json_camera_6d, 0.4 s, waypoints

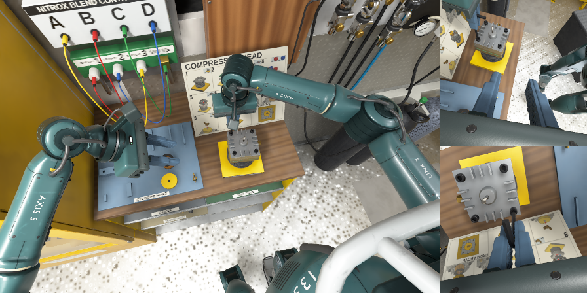R 36 -73 693, -1 41 91, -99 14 -7, 5. L -109 14 522, 69 14 71, 24 88 -40, 34. Base. Camera 807, 0 -42 -91
{"right": {"position": [0.036, -0.073, 0.693], "rotation": [0.154, 0.901, -0.405, -0.988, 0.137, -0.069], "gripper": 0.005}, "left": {"position": [-0.109, 0.014, 0.522], "rotation": [0.688, -0.446, -0.572, 0.237, 0.884, -0.404], "gripper": 0.034}, "base": [0.000, 0.000, 0.000]}

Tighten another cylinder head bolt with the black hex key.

{"right": {"position": [0.036, -0.069, 0.698], "rotation": [0.147, 0.901, -0.409, -0.989, 0.134, -0.059], "gripper": 0.000}, "left": {"position": [-0.109, 0.014, 0.522], "rotation": [0.689, -0.446, -0.572, 0.237, 0.884, -0.404], "gripper": 0.034}, "base": [0.000, 0.000, 0.000]}
